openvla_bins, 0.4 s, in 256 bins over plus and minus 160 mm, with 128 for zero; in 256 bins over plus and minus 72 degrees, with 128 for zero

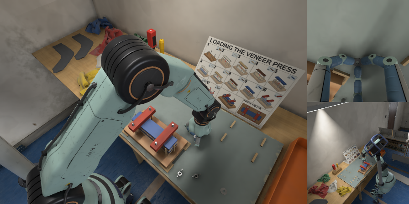R 201 162 770, 7 61 79, 74 50 -46, 17, tips 0 -18 133, 14 8 133, -14 8 133. Base. Camera 741, -7 -61 -79

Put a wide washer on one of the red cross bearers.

128 126 126 128 128 128 5 128 129 127 127 127 127 129 127 127 128 128 128
